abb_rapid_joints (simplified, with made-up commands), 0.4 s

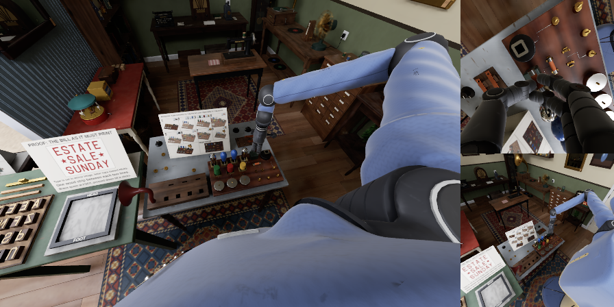R joints 93 59 -120 117 -65 -12 4, 601 -377 139, 1 -1 -100, -78 62 -1, 0, tips 0 -13 176, 15 8 175, -15 -5 163. Torso joints 858. Base. Head -20 54. Camera 124 -33 888, 54 -20 -82, -34 -94 0
MoveAbsJ [92.9,58.6,-119.9,117.3,-64.5,-11.9,4.4], v10, fine, tool0;
g_MoveTo 0.0;
Set_thumb [0.0,-13.2,176.1];
Set_index [15.2,8.4,174.8];
Set_middle [-15.2,-5.4,163.3];
Set_torso [858.2];
Set_base [0.0,0.0,0.0];
Set_head [-20.1,54.4];

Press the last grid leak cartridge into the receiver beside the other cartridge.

MoveAbsJ [88.8,60.6,-121.4,125.5,-63.4,-18.9,10.2], v300, fine, tool0;
g_MoveTo 0.1;
Set_thumb [0.0,7.0,166.4];
Set_index [15.2,-12.8,162.7];
Set_middle [-15.2,-9.4,161.4];
Set_torso [859.1];
Set_base [-0.1,-0.1,0.0];
